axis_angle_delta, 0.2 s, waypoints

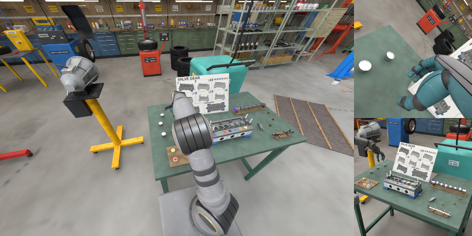R 588 23 134, 0 0 -100, 100 -3 0, 39, tips 12 13 104, 20 65 105, 5 65 105. Base. Camera 19 139 653, 70 -18 -70, -24 -97 0

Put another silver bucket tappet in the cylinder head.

position: 3.1 8.2 -4.9; rotation: -0.04 0.04 1.00 1.4; gripper: 3.9; thumb: 0.0 0.0 0.0; index: 0.0 0.0 0.0; middle: 0.0 0.0 0.0
base: 0.0 0.0 0.0
